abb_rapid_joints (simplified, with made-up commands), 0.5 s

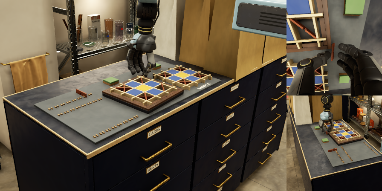R joints -6 64 -15 101 50 17 -42, 716 -68 50, 8 -1 -100, 99 -10 8, 21, tips 0 -23 175, 30 21 178, 0 21 178, -30 21 178. Torso joints 826. Base. Camera -177 997 574, 58 -70 -42, -76 -64 2
MoveAbsJ [-5.9,64.3,-15.0,100.6,49.8,17.1,-42.4], v10, fine, tool0;
g_MoveTo 20.9;
Set_thumb [0.0,-22.9,175.5];
Set_index [30.3,21.2,177.7];
Set_middle [0.0,21.3,177.8];
Set_ring [-30.3,21.3,178.2];
Set_torso [826.4];
Set_base [0.0,0.0,0.0];

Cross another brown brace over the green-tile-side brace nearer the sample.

MoveAbsJ [-5.2,65.5,-14.1,99.8,49.9,16.2,-42.8], v30, fine, tool0;
g_MoveTo 22.0;
Set_thumb [0.0,-23.5,175.7];
Set_index [30.3,21.8,177.5];
Set_middle [0.0,21.9,177.7];
Set_ring [-30.3,20.4,177.8];
Set_base [0.1,0.0,0.0];
